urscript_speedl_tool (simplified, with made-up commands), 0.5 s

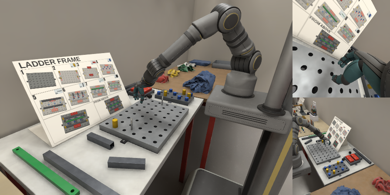R -28 313 752, -3 100 3, -53 -4 85, 34, tips 13 16 104, 20 63 105, 6 63 105. Base. Camera 388, 1 37 93, 100 -3 0

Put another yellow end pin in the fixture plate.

speedl(in_tool([-0.219, 0.118, 0.001, 0.02, 0.00, 0.64]), a=5)
rq_move(148)
set_thumb([0.000, 0.000, 0.000])
set_index([0.000, 0.000, 0.000])
set_middle([0.000, 0.000, 0.000])
set_base([0.000, 0.000, 0.000])
